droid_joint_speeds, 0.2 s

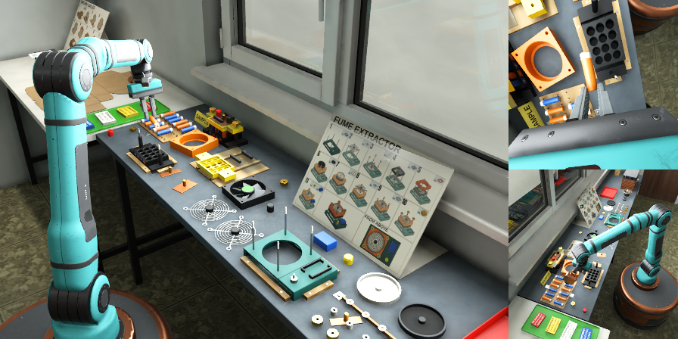R joints -64 11 95 -7 83 -36, 379 586 128, 4 -18 -98, -98 -20 -1, 17. Base. Camera 180 -1197 894, 27 83 -49, 95 -32 -2

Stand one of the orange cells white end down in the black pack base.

[0.12, -0.38, 0.34, 0.33, -0.70, 1.26, 1.00, 0.000, 0.000, 0.00]
